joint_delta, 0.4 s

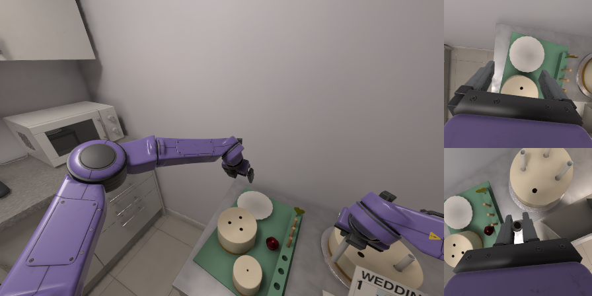R joints 138 51 48 122 57 87 66, 509 -244 273, 45 -22 -87, -44 -90 0, 21. L joints 121 25 55 81 86 60 24, 669 118 274, 49 -10 -87, -20 -98 0, 94. Torso joints 759. Base. Camera 136 27 720, 82 27 -50, 31 -95 0

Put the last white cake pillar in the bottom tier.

R486588456370520402293480 L500500500499500500499500 B500500500
